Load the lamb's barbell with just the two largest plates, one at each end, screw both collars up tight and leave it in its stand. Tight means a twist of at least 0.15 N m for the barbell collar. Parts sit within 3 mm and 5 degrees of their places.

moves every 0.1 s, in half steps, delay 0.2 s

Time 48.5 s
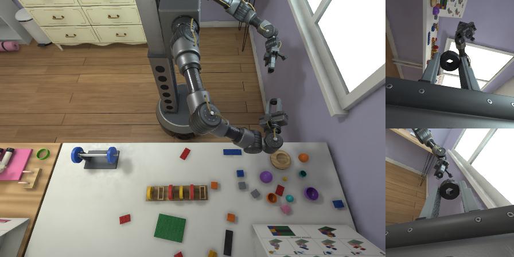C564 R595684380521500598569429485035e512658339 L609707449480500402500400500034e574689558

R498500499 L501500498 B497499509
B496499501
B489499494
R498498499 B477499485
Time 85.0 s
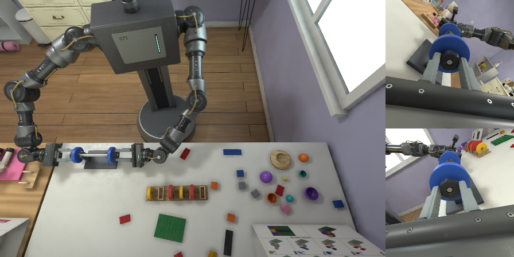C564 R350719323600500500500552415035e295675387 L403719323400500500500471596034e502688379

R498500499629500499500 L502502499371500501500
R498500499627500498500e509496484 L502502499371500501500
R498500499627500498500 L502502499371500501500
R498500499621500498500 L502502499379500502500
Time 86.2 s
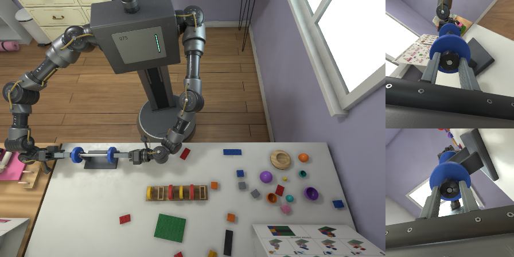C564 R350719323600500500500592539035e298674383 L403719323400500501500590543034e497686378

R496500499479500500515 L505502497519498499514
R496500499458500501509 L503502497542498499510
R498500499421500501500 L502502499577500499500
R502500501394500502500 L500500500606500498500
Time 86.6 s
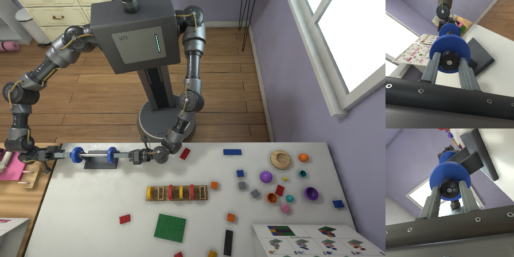C564 R350719323600500500500595532045e297674383 L403719323400500500500588548040e498686378

R502500501375500501500 L500498500625500498500
R500500500373502502500 L500498500627500498500
R500500500373502500500 L500500500627500498500
R500500500371500501500 L499500502629500499500
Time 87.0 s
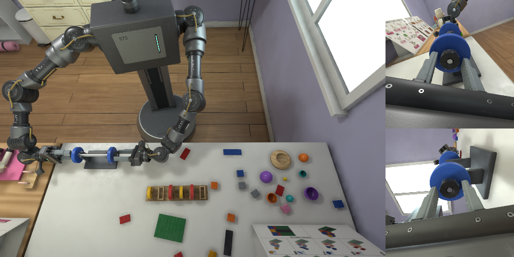C564 R350719323600500500500594466044e296674386 L403719323400500500500538593044e501687378

R502500501371500501500 L499500502629500499500
R502500501373500502500 L500500500627500498500
R502500501373500500500 L501500498627500498500
R500500500373500502500e504510499 L500500500627500498500
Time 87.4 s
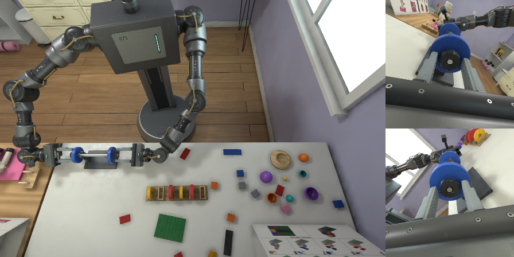C564 R350719323600500500500538407044e295676388 L403719323400500500501457590044e502689379

R502500501373500502500 L500500500625500498500
R502498501373500502500 L499500502627502498500
R502500501373498500500 L500498500627502498500
R500500500382500500500e514522496 L498498499619500498500e473500501
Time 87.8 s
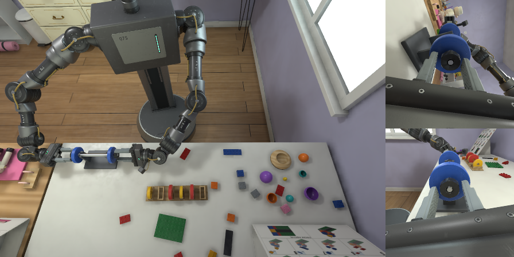C564 R350719323600501499500448415044e296678387 L403719323400500500500402519044e500690380

R500502500421500501500 L500500500580500497500
R502498501463500500500 L499500502538500498500
hold
hold
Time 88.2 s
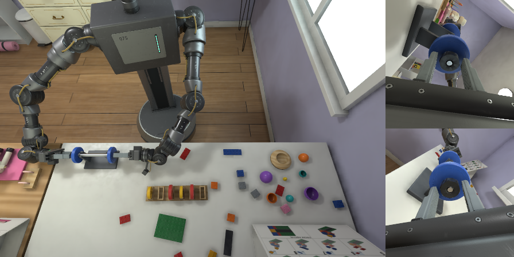C564 R350719323600500500500410456044e298680387 L403719323400500500500407462044e496690380

R500500500500500500500
hold
R500500500510500501486 L500500500489500501485
R500498500527500499500 L500500500473500501500
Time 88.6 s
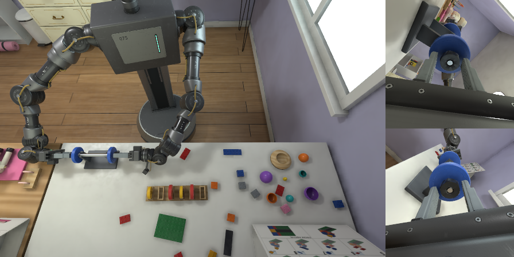C564 R350719323600500500500410456044e299681386 L403719323400500500500407463044e496690380

R500498500556500499500 L500500500444500501500
R500500500590500498500 L502500501411500500500
R500500500615500499500 L502500501385500501500
R500500500625500498500 L502502501373500502500
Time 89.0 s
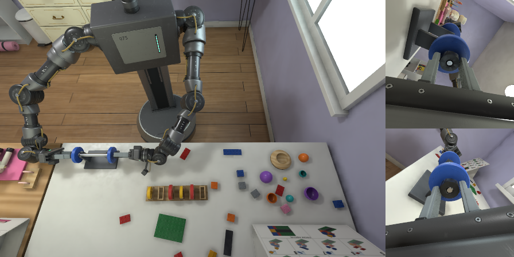C564 R350719323600500500500429430035e297679387 L403719323400500500500400494035e498690380

R499500502629500499494 L502502501371500501500
R499500502629500499500 L502502501371500501500
R498500499629500499500 L502502501371500501500
R498500499629500499500 L502502501371500501500
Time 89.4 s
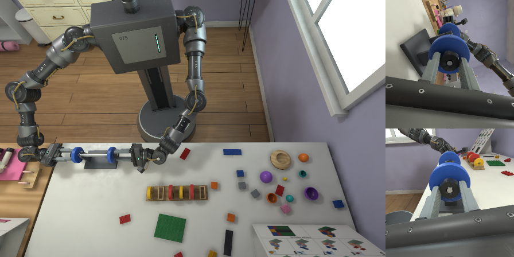C564 R350719323600500500500503400035e296676388 L402719323400500500500427568035e501689380

R498500499627500498500 L502504501371500501500
R498500499627500498500 L502504499371500501500
R498500499627500498500 L502504499371500501500
R498500499627500498500 L502504499371500499500
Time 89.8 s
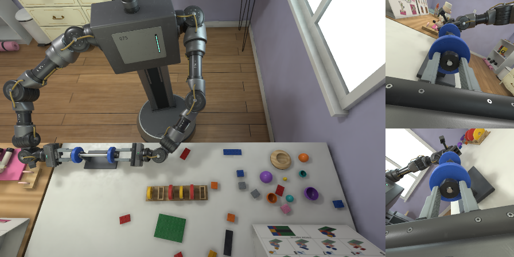C564 R350719323600500500500582443035e295675387 L402719323400500500500513599035e501687379

R498500499627500498500 L504504499371500499500
R496500499629500499500e515496475 L505504497371500501500
R496500499604500498500 L505502497396500500500
R496500499560500500500 L505502497438500499500
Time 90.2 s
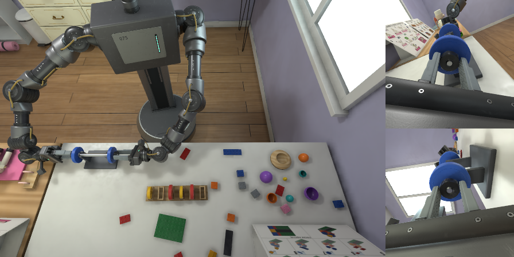C564 R350719323600500500500597522035e297674385 L402719323400500501500581558035e498686378

hold
L505502497
hold
hold
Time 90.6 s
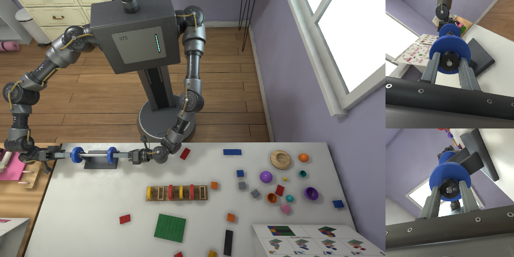C564 R350719323600500500500592538035e298674383 L402719323400500501500590543035e497686378

R496500499481500501514 L505502497519498499514
R496500499458500501509 L505502497540498499509
R498500499421500501500 L505502497575500498500
R500500500394500502500 L500500500604500498500
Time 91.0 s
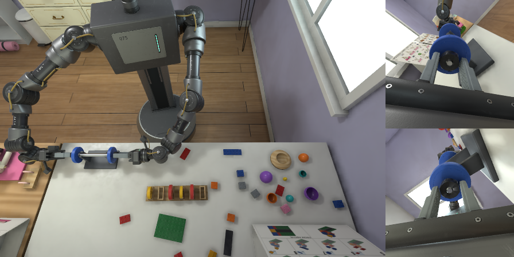C564 R350719323600500500500597523049e298674383 L403719323400500500500582557044e498686378

R502500501375500501500 L498498501625500499500
R500500500371500501500 L498498501629500499500
R502500501371500501500 L500500500627500498500
R500500500371502501500 L500500500628500496500
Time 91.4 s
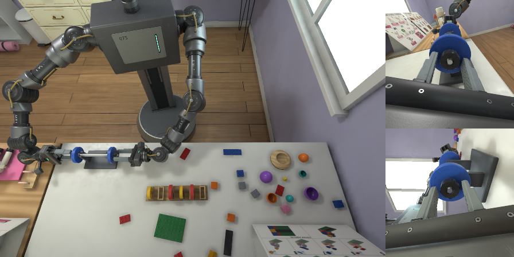C564 R350719323600500500500590457044e296674386 L402719323400500500500528596044e500687379

R502500501373500500500 L500500500627500498500
R500500500373500500500 L500500500627500498500
R500500500373500502500 L500500500627500498500
R502500501373500502500 L500498500627500498500
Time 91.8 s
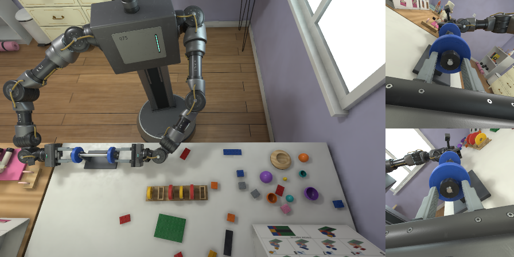C564 R350719323600500500500528404044e295675387 L402719323400500500500448585044e501689379

R502500501373500502500 L499498502627500498500
R502498501373500500500e509516498 L499500502627500498500
R502500501373500500500 L500500500627500498500
R502500501382500500500 L500500500619500498500
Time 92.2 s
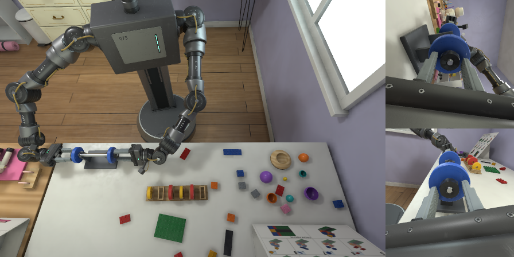C564 R350719323600500500500439421044e297678387 L402719323400500500500400508044e499690380

R502500501419500500500 L500500500582500498500
hold
R500498500492500500500
hold
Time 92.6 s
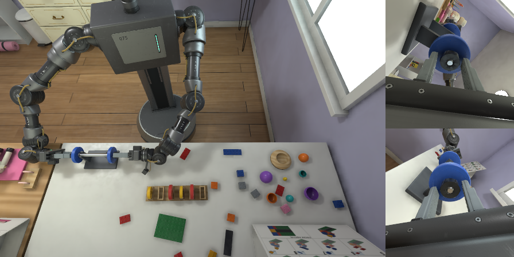C564 R350719323600500499500410456044e299681386 L402719323400500500500407462044e497690380

hold
hold
hold
L500498500
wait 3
R500500500516500500486 L500500500483500501486
R500500500539500501500 L500500500460500501500
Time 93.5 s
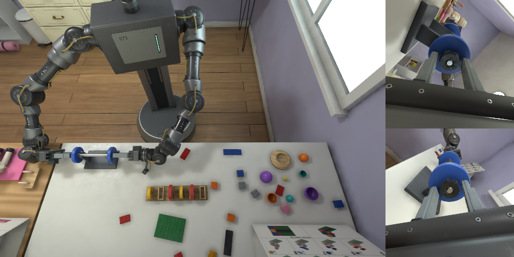C564 R350719323600500500500410456044e299681386 L402719323400500500500407463044e497690380

R500500500575500500500 L500500500425500502500
R500500500604500498500 L500500500396500502500
R500500500623500497500 L500500500377500501500
R500500500629500499495 L500500500371500501494
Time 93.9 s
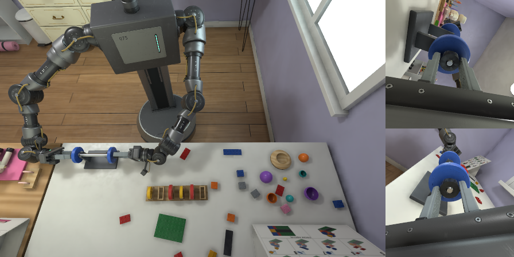C564 R350719323600500500500444417034e297679387 L402719323400500500500401514035e498690380

R500500500627500498500 L500500500373500502500
R500500500629500499500 L502500501373500502500
R499500502627500498500 L502502501373500500500
R500500500627500498500 L502502501373500500500
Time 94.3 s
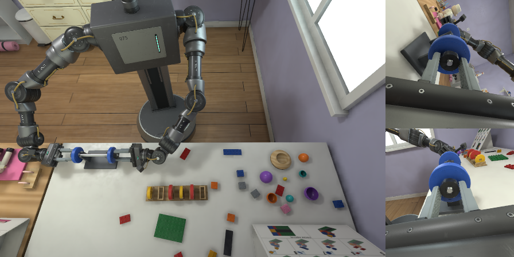C564 R351719323600500500500514401034e296676388 L402719323400500500501436577035e500689379

R498500499627500498500 L502502501371500501500
R498500499627500498500 L502502501373500502500
R498500499627500498500 L502502499373500502500
R498500499627500498500 L502502499373500500500
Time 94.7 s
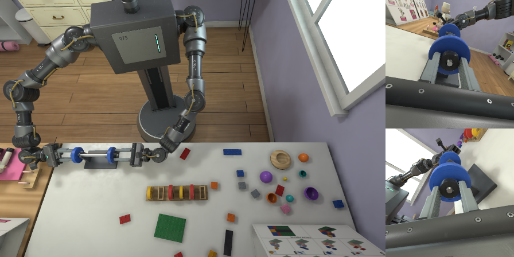C564 R351719323600500500500583443034e295675387 L402719323400500500500513599035e500687379

R498500499627500498500e512498478 L502502499373500500500
R498500499621500498500 L502502499379500502500
R498500499581500500500 L503502497418500502500
R496500499537500500500 L503500497463500500500
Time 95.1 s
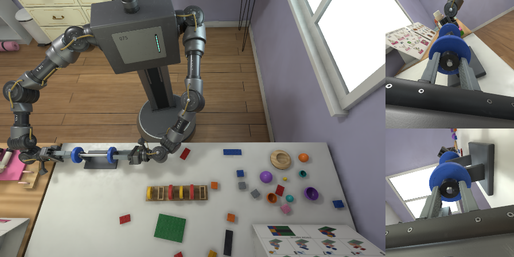C564 R351719323600500500500595530034e297674384 L402719323400500501500586551035e497686378

hold
hold
hold
R498500499481500501514 L504500499519498499514
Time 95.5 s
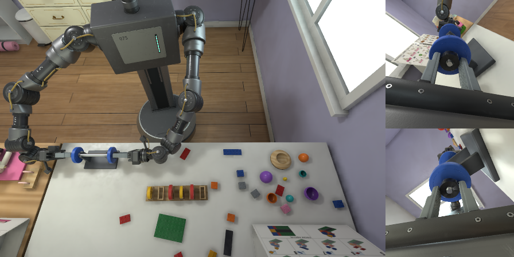C564 R351719323600500500500592538034e298674383 L402719323400500501500590543035e495686378

R498500499458500501510 L502500499540498499509
R498500499423500501500 L503502497577500499500
R500500500394500502500 L501500498606500498500
R500500500377500501500 L500500500623500499500
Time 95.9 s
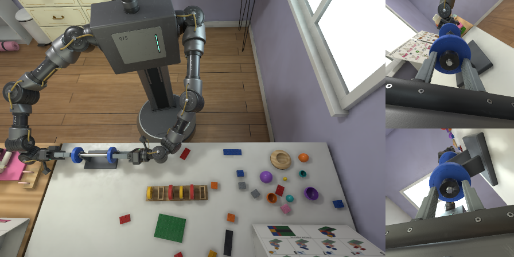C564 R351719323600500500500600507044e297674384 L402719323400500501500571570044e497686378

R501500502371500501500 L499498502627500498500
R502500501371500501500 L500500500627500498500
R500500500371500501500 L500500500630500497500
R500500500373500500500 L500500500627500498500
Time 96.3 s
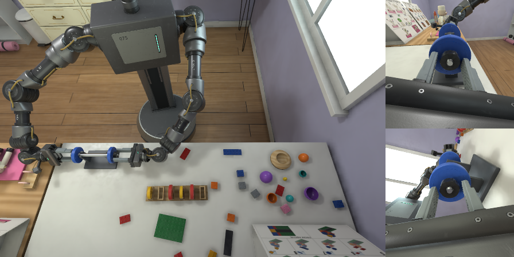C564 R351719323600500500500572430044e295674387 L402719323400500500500497600044e500687379

R500500500373500500500 L500498500627500498500
R502500501373500502500 L500500500627500498500
R502498501373502502500 L500500500627500498500
R502498501373500500500 L499500502627500498500
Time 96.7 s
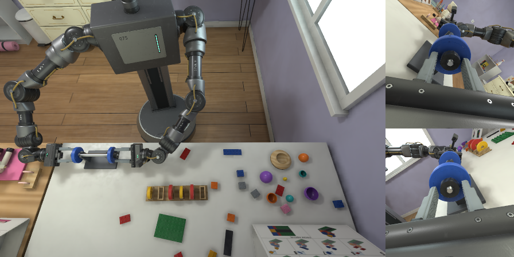C564 R351719323600501500500497400044e296676387 L402719323400500500500424565044e501689380

R502500501373500500500e509516496 L499500502627500498500
R502500499373500502500 L498500499627500498500
R500500500381500502500 L501500498619500498500
R499500502419500500500 L500498500582502498500e475496499
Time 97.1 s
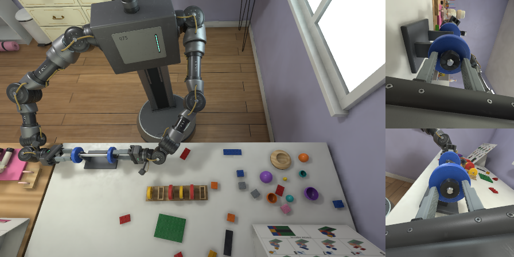C564 R351719323600500499500424435044e297678387 L402719323400500500500401487044e498690380

R502500501463500500500
R502500501
L500500500500500500500
hold
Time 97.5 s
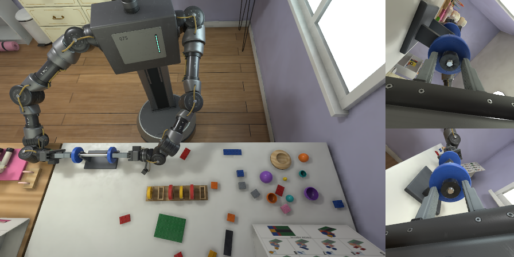C564 R351719323600500499500410457044e298680386 L402719323400500501500407462044e495690380

R500500500511500499485 L500500500489500501485
R500500500527500499500 L500500500473500501500
R500500500556500499500 L500500500444500501500
R500498500589500500500 L502500501411500500500
R499500502616500499500 L502500501384498501500
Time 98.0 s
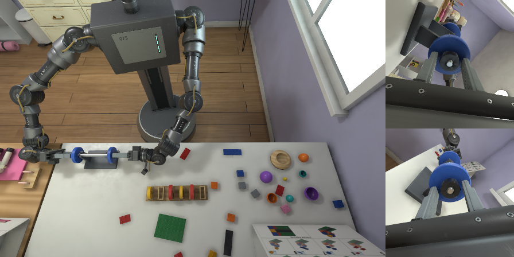C564 R351719323600500499500418443035e298679387 L401719323400500501500403478035e496690380

R499500502627500498500 L502500501373500502500
R500500500630500497500 L502500501371500501500
R500500500630500497500 L502500501371500501500
R500498500627500498500 L502500501370500503500
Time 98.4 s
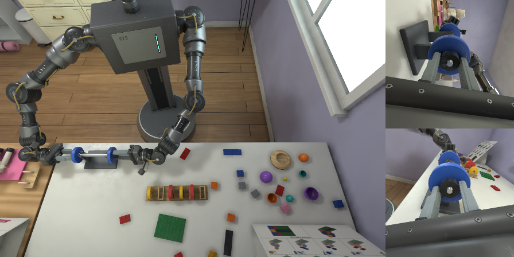C564 R351719323600500499499472404035e296676388 L401719323400500501500410543035e499689380

R500498500627500498500 L502500499373500502500
R498498499627500498500 L502502499371500501500
R498500499627500498500 L504502501371500501500
R498500499627500498500 L504502501371500501500
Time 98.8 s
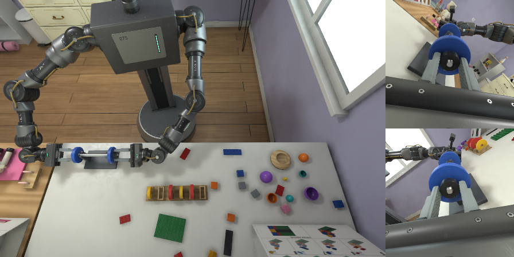C564 R351719323600500499500561421035e295675388 L401719323400500500500481598035e500688379

R498500499627500498500 L504502499373500502500
R498500499629500499500 L504502499373500502500
R498500499627500498500 L505502497373500502500
R496500499602500497500 L505502497398500501500
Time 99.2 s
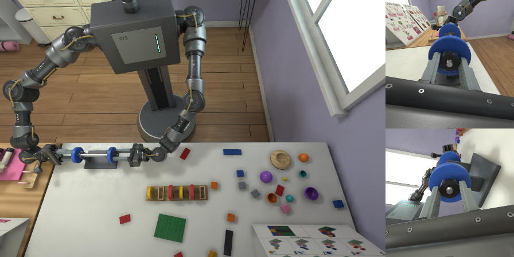C564 R351719323600500500500598482035e296674386 L401719323400500500500552585035e498687378

R496500499558500500500 L505500497442500500500
L505500497480500498500
hold
hold
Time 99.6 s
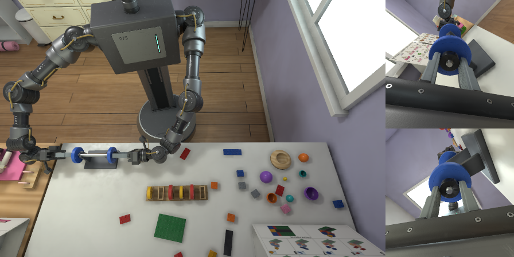C564 R351719323600500500500592538035e297674384 L401719323400500501500590544035e495687378

hold
R496500499481500501514 L504500499519500499514
R496500499458500501509 L504500499542500499509
R498500499423500501500 L504500499577500499500
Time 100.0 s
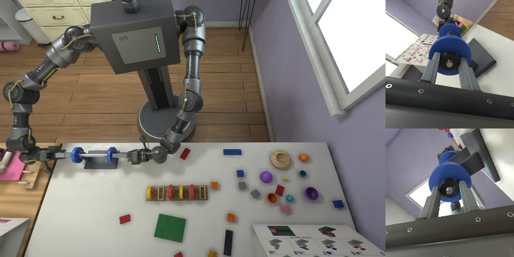C564 R351719323600500500500592538035e297674384 L401719323400500501500590544035e496687378

R502500501394500502500 L504500499606500498500
R504500501375500501500 L502500499623500497500
R502500501373500502500 L500500500627500498500
R500500500371500501500 L498500501629500499500
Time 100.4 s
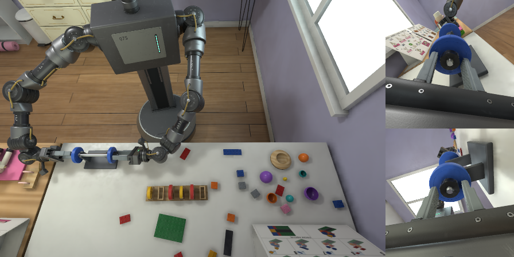C564 R351719323600500500500597476044e296674386 L402719323400500500500547588044e499687378

R500500500373502502500 L499500502627500498500
R502500501371500499500 L500500500627500498500
R502500501371500499500 L500500500628500496500
R500500500371500501500 L500500500630500497500
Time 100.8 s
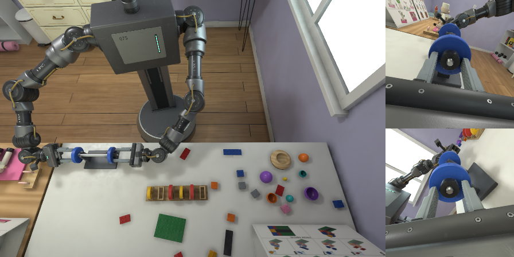C564 R351719323600500500499557418044e295675388 L401719323400500500500477597044e500688379

R500500500373500502500e504506499 L498498499629500499500
R502498501373500502500 L500500500627500498500
R502498501373500502500 L498500501627500498500
R502500501371500501500 L500500500627500498500
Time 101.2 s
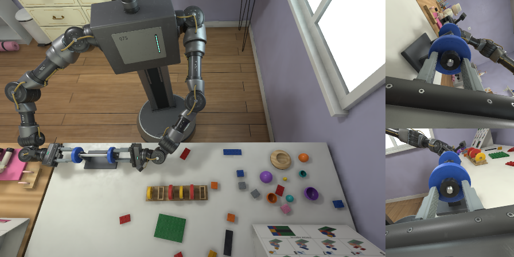C564 R351719323600501500500477403044e296677387 L401719323400500500500412548044e499690380

R502500501379500502500 L500500500621500498500
R502500501419498500500 L500500500582500498500
R502500501463498500500 L499500502539502501500
hold
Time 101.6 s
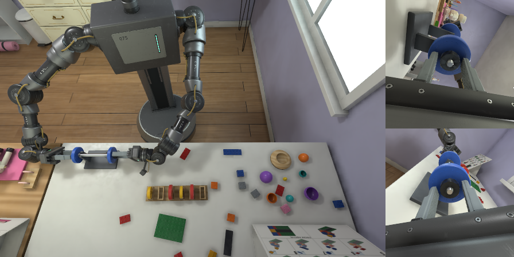C564 R351719323600501499500412453044e299680386 L401719323400500500500406466044e496690380

L502498501500500500500
hold
hold
L500500500
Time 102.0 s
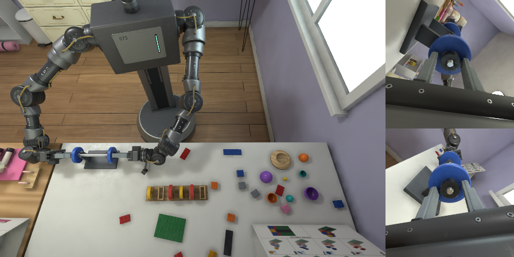C564 R351719323600500500500410456044e299681386 L401719323400500500500407462044e496690380

R499500502500500500486 L500500500500500500486
hold
hold
hold
hold
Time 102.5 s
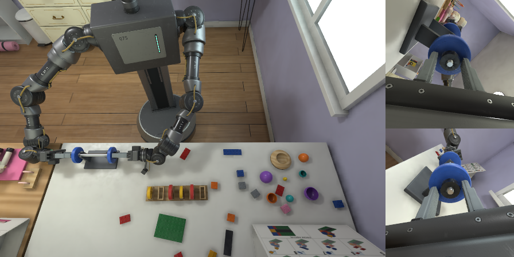C564 R351719323600500500500410456037e299681386 L401719323400500500500407462035e496690380

hold
R502500501510500501494 L500500500489500501500
R502500501527500499500 L500500500473500501500
R502500501556500499500 L500500500444500501500
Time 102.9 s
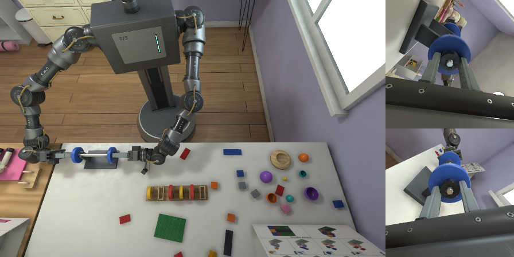C564 R351719323600500500500410456035e299681386 L401719323400500500500407462034e496690380

R500500500590500498500 L500500500410500502500
R500500500615500499500 L500500500385500501500
R500500500625500498500 L500500500375500502500
R500500500627500498500 L502500501373500502500
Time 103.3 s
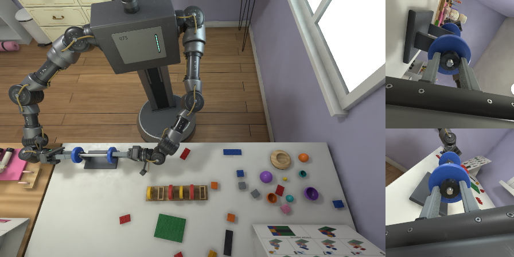C564 R351719323600500500500444417035e297678387 L401719323400500501500401514034e498690380

R500500500629500499500 L502500501371500501500
R500502500629500499500 L502500501371500501500
R500502500629500501500 L502500499371500501500
R500500500627500500500 L502500499373500502500
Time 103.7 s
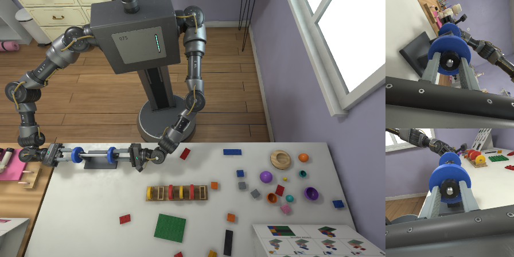C564 R351719323600499500500524403035e296676388 L401719323400500500500444583034e500688379

R499500502627500500500 L502500499373500502500
R498500501629500499500 L502500499373500502500
R498500501629500499500 L502500499371500501500
R498500499629500499500e511498482 L502500499371500501500
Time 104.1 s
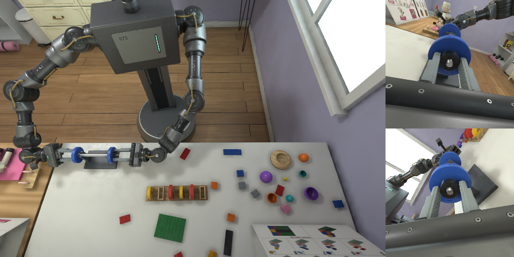C564 R352719323600500500500582443035e295675387 L401719323400500500500513599034e499687378

R501500498629500499500 L502500499371500501500
R501500498604500500500 L502500501396500502500e489500501
R500500500560500500505 L501500498439500502500
R500500500521500500504 L500500500477500500494
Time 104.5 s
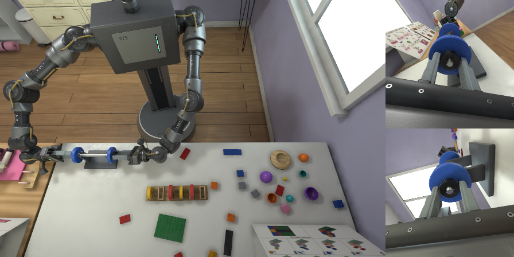C564 R351719323600500499501596529035e297675384 L401719323400500500500585552035e496686378

hold
L499500502498500499500
R502500501502500501500
hold
